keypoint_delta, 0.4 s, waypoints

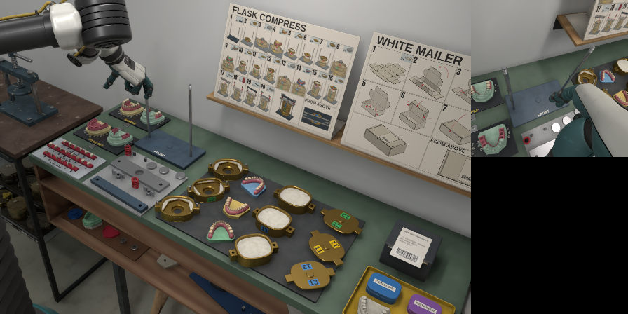R -291 674 1232, -30 92 26, 95 26 17, 96, tips 15 -12 123, 23 106 124, 6 106 125, -10 40 67, -21 39 60. Base. Camera 934, 3 59 80, 100 -5 0

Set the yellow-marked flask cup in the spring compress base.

R556577408535504567521508441t500500500i499500500m499500500r500500500l500500500 B500500500
